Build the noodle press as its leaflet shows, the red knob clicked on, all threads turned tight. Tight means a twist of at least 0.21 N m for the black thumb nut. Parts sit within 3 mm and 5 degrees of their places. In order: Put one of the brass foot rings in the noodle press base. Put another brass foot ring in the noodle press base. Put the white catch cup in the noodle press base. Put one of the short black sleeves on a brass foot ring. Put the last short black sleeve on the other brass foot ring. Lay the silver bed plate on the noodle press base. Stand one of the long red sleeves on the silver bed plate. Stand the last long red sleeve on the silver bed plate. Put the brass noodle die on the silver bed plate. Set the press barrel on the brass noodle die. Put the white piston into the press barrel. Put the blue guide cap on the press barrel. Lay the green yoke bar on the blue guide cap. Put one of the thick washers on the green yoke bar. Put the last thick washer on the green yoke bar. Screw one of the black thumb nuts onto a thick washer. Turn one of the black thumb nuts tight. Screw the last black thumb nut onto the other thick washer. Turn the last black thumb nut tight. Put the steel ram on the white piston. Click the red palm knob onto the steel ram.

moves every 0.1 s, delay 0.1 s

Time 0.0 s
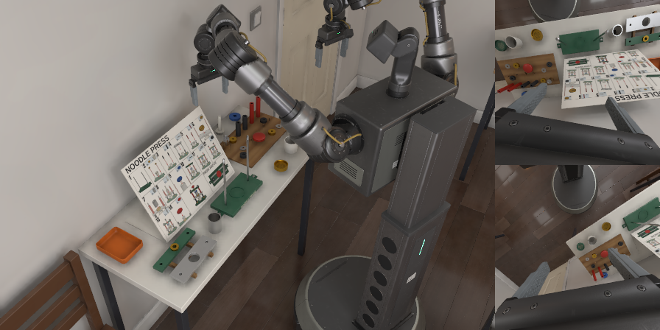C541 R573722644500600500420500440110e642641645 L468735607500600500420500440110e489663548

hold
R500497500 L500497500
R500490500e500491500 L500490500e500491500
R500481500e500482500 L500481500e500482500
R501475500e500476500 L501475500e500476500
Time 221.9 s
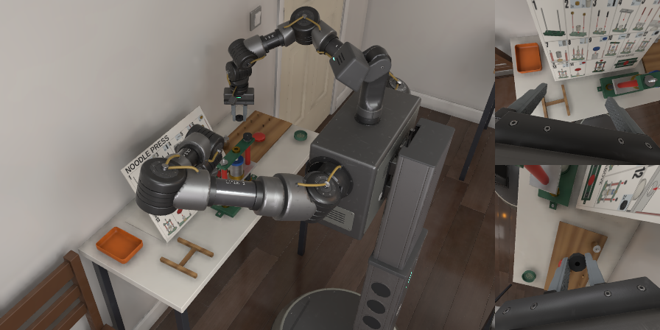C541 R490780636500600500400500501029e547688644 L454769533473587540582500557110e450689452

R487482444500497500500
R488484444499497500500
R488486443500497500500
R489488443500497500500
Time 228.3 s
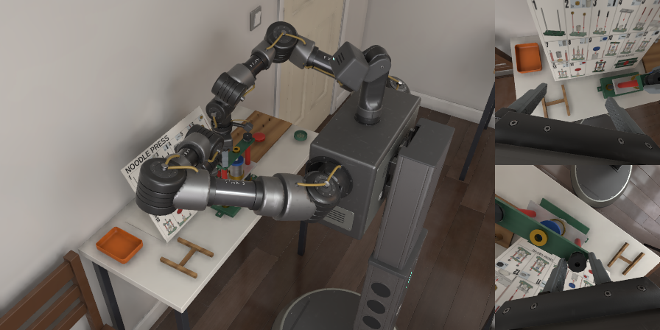C541 R479773570500600500541500409041e525682606 L454769533473587540582500557110e450689452

R501499500500438500500e504485493
R500499500500439501500
R500500500500439500500
R500500500500439500500e504486489
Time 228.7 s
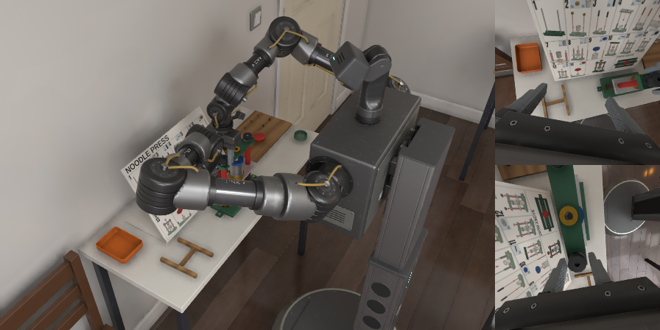C541 R479773570500600500595500470041e526677603 L454769533473587540582500557110e450689452

R500500500500439500500
R500499500500439500500e503491493
R501499500500439500500
R500500501500439500500e501498499
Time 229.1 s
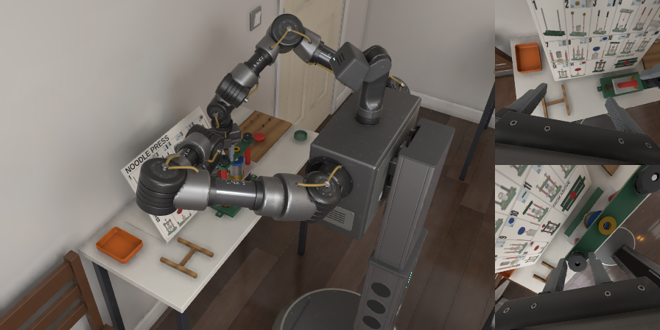C541 R479773570500600500591500542041e527674600 L454768532473587540582500557110e450689452

R500500501500439500500e500502502
R500500500500439500500e500502502
R500500500500439501500e500500501
R500500500500439501500e500500502
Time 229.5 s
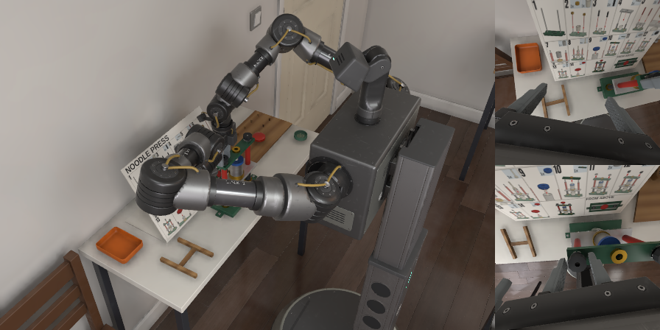C541 R479773570500600500531500595041e528673600 L454769533473587540582500557110e450689452

R500500500500438500500e500500500
R501500500500439500500e500500499
R500500500500439500500e500500499
R500499500500439500500e500500500
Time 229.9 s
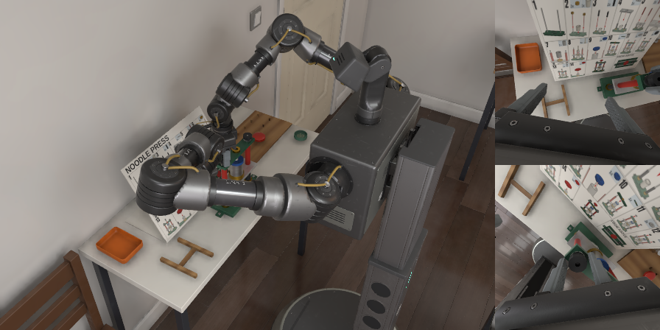C541 R479773570500600500450500587041e528673600 L454769533473587540582500557110e450689452

R500499500500438500500e499500500
R500500500500439500500e500500500
R500500500500439500500e500500500
R500500500500439500500e500501501
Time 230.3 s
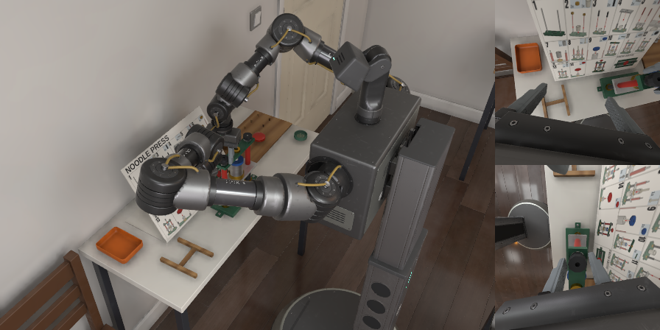C541 R479773570500600500401500511041e528673600 L454769533473587540582500557110e450689452

R500499500500439500500
R501500500500439500500
R501500500500443500500
R501500500500461500500
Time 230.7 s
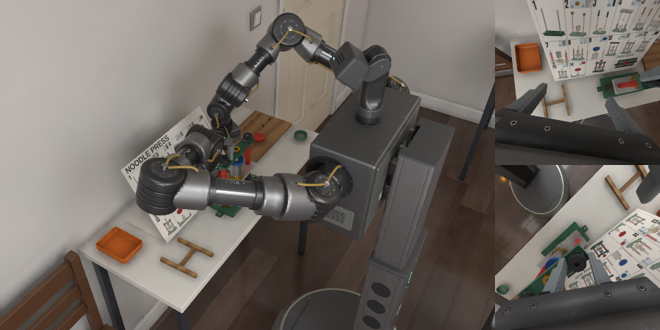C541 R479773570500600500418500442041e528672598 L454769533473587540582500557110e450689452

hold
hold
hold
R500500500500522500477
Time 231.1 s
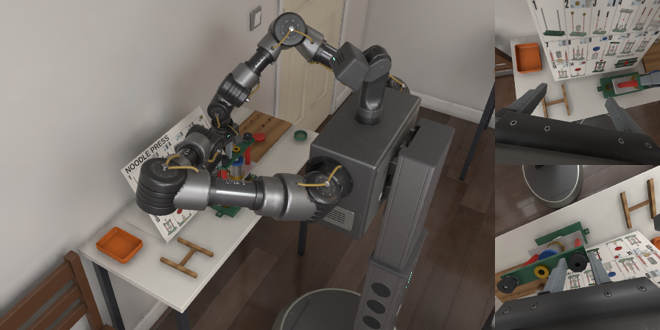C541 R479773570500600500434500424041e529670596 L454769533473587540582500557110e450689452

R500500499500545500500
R500500500500557500500
R500500501500559500500
R500500501500559500500
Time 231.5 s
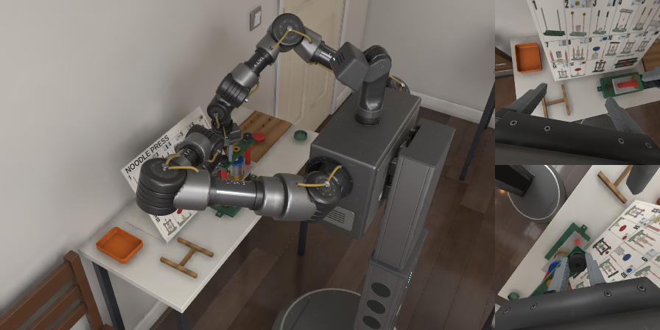C541 R479773570500600500402500483029e527674601 L454769533473587540582500557110e450689452

R500500501500558500500
R500500501500559500500
R500500500500560500500
R501500500500559500500
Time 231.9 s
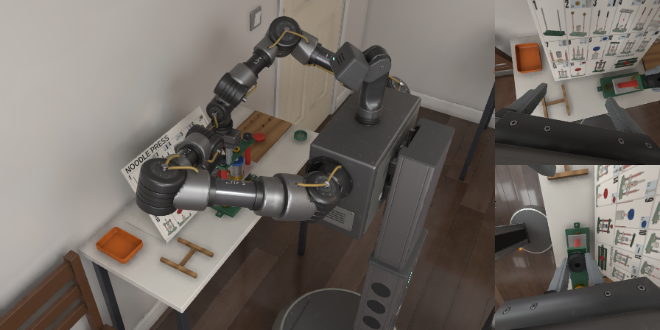C541 R479773570500600500413500550029e526678604 L454769532473587540582500557110e450689452

R501500500500558500500
R501500500500558500500
R501500500500559500500e498511506
R501500500500559500500e499504502
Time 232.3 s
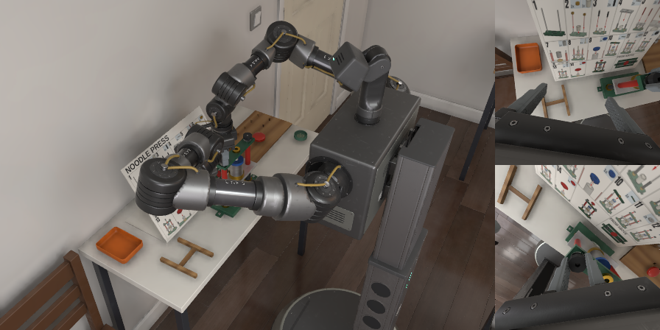C541 R479773570500600500476500597029e525684607 L454769532473587540582500557110e450689452

R501500500500558500500e500502501
R501500500500559500500e500499499
R501500500500559500500
R501500500500558500500e500499500
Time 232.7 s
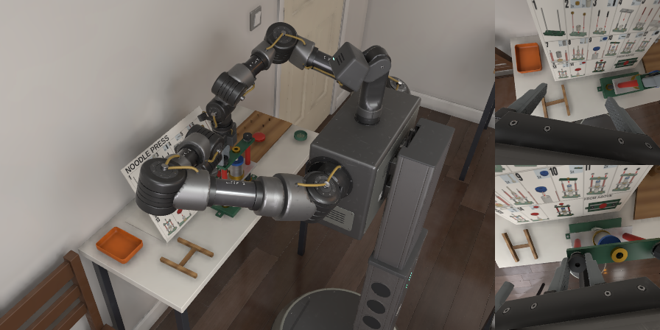C541 R479773570500600500561500579029e524685608 L454769533473587540582500557110e450689452

R501500499500559500500e500499499
R501500499500559500500e501497499
R501500499499558500500e500501501
R500500499500559500500e501500501
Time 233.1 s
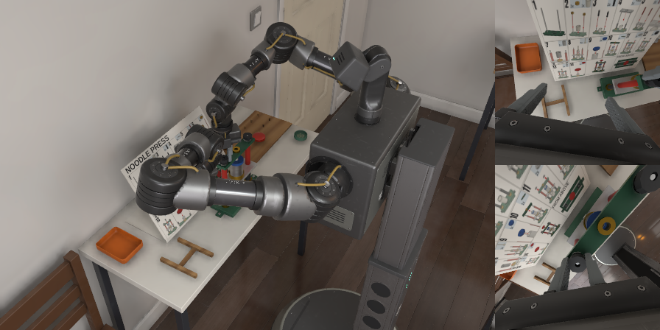C541 R479773570500600500599500511029e524685608 L454769533473587540582500557110e450689452

R500500499500560500500e500502501
R500500499500559501500e500501501
R500500499500558501500e501498500
R500500499500559500500e501499501
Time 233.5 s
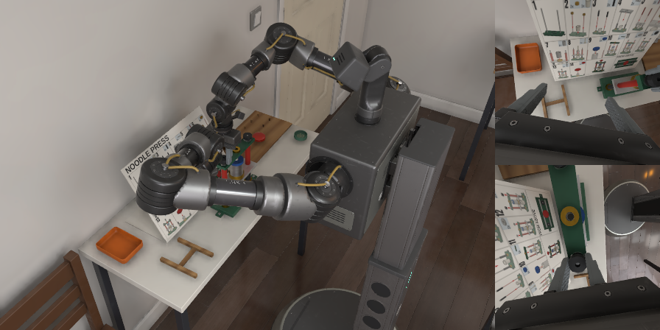C541 R479773570500600500583500444029e524685608 L454768533473587540582500557110e450689452

R500500499500559500500e500500500
R500500500500559501500e500500501
R500500500500552501512
R500500500500513500500
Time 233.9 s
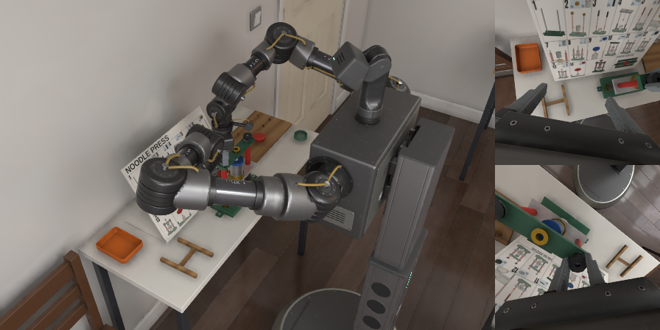C541 R479773570500600500517500402029e524685608 L454768533473587540582500557110e450689452

R500500500500471500500
R500500500500445500500e503487494
R500500500500440500500
R500500500500439500500
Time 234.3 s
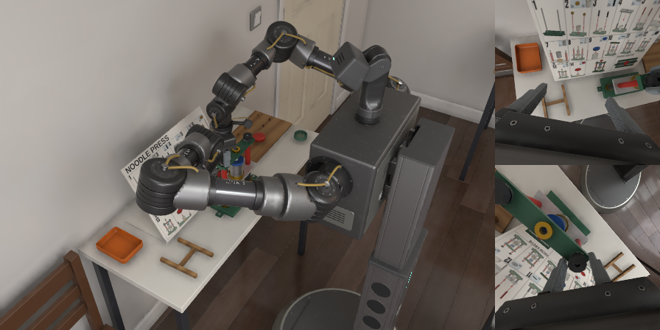C541 R479773570500600500552500415041e525684607 L454769533473587540582500557110e450689452

R500500500500439500500e504485492
R500499500500439501500
R501499500500439500500
R500499500500439500500e504485489
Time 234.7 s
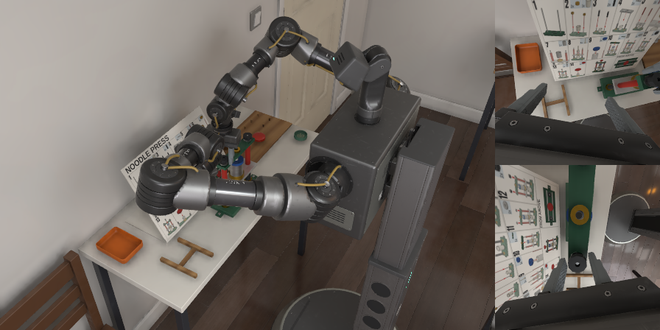C541 R479773570500600500598500481041e526678604 L454769533473587540582500557110e450689452

R500500500500438500500
R500500500500439501500e503492494
R501500500500439500500e501500501
R500500501500439500500
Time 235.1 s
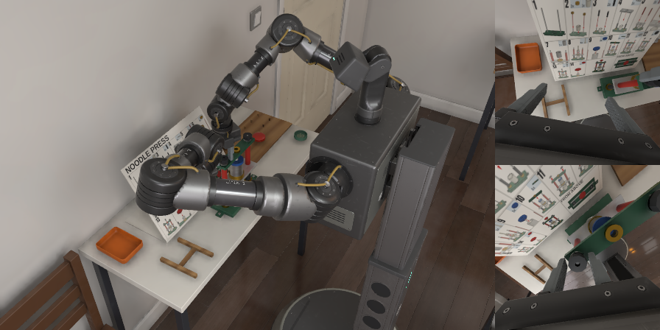C541 R479773570500600500580500560041e527673600 L454769532473587540582500557110e450689452

R500500501500439500500e500500500
R500500500500439500500e500500501
R500499499500439500500e500501502
R500499500500439501500e500500501
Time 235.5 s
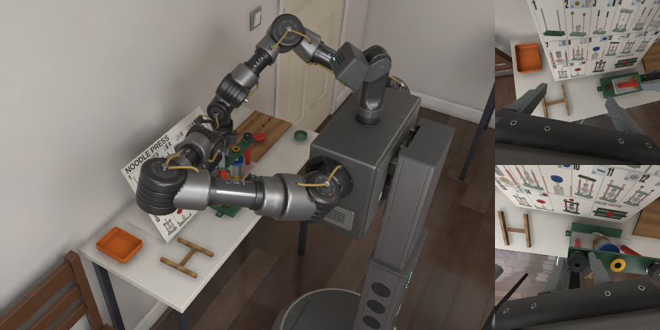C541 R479773570500600500509500600041e527673600 L454768533473587540582500557110e450689452

R500500500500439501500e500500501
R500500500500439500500e500500500
R501500500500439500500e500501500
R501500500500439500500e500501500
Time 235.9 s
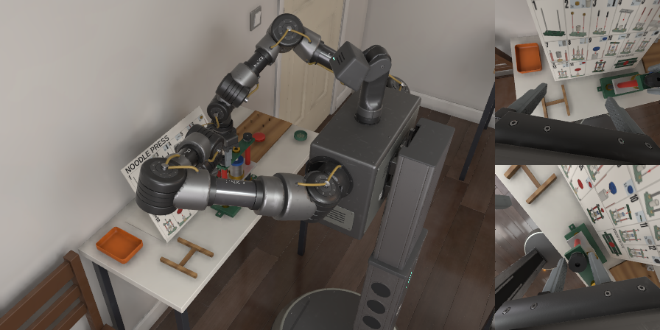C541 R479773570500600500433500574041e527673600 L454769533473587540582500557110e450689452

R500500500500439500500e501498499
R500500501501439500500e500499499
R500500500500438500500e499502501
R500500500500438500500
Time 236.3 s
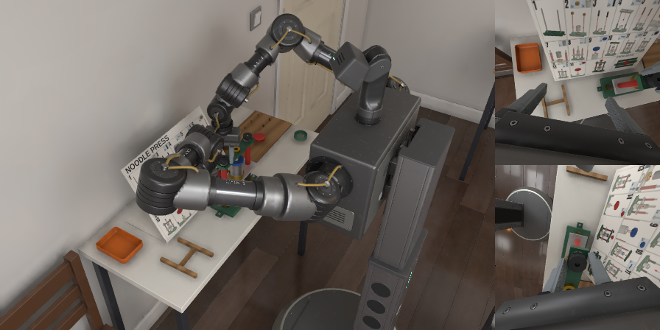C541 R479773570500600500400500500041e527673600 L454768533473587540582500557110e450689452

R500500500500439500500e502494494
R501499500500439500500
R501499500500443500500
R500500500500463500500
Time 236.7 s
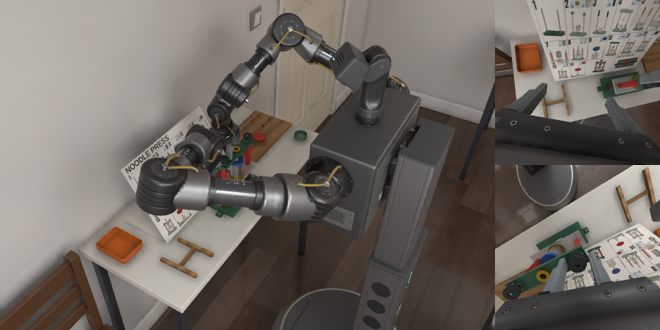C541 R479773570500600500433500426041e528671598 L454769533473587540582500557110e450689452

R500500500500483500500
hold
hold
hold
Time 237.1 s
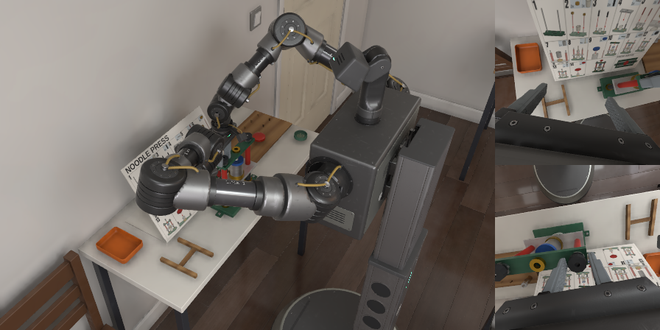C541 R479773570500600500453500412041e529670596 L454769533473587540582500557110e450689452

R500500500500524500477
R500500500500547500500
R500500500500560500500
R500500500500561501500
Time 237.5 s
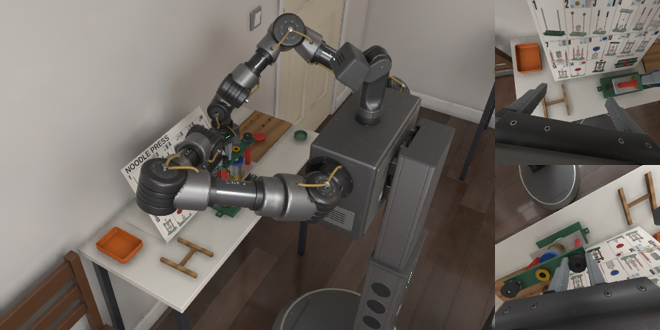C541 R479773570500600500423500437029e528671598 L454768532473587540582500557110e450689452

R500500500500562501500
R500500500500561500500
R500500500499560500500
R501500500500561500500
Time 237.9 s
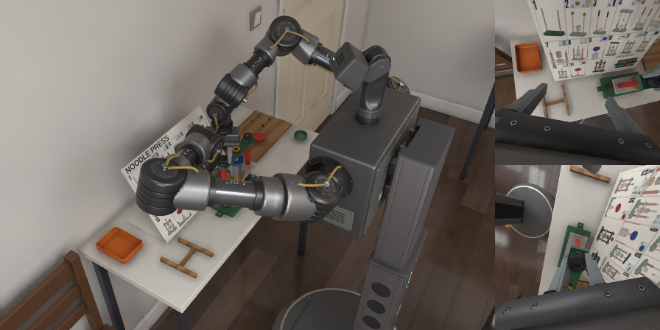C541 R479773570500600500401500515029e526677602 L454769533473587540582500557110e450689452

R501500500500561500500
R501500500500561501500
R501500500500562501500
R501500500500562500500e498512507
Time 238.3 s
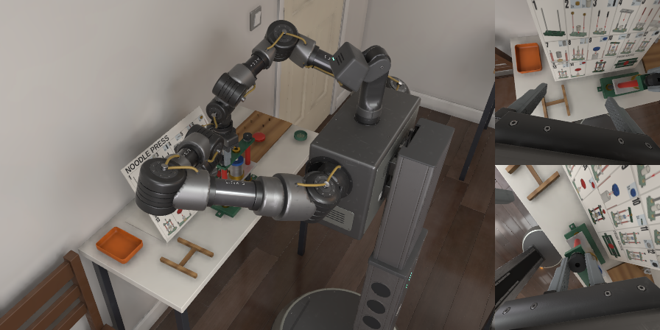C541 R479773570500600500444500583029e525682606 L454769533473587540582500557110e450689452

R501500500500561500500e499504502
R501500500500561500500
R501500500500561500500e501499501
R501500499500561500500e501499501
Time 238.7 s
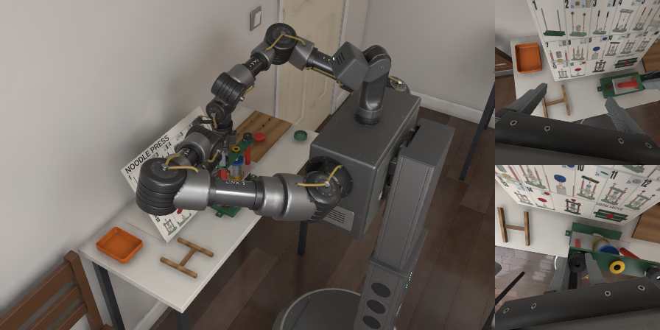C541 R479773570500600500525500597029e524686608 L454769532473587540582500557110e450689452

R501500499500562500500e501498500
R501500499500561500500e500501501
R501500499500561501500e501499501
R501500499500561501500e501498500
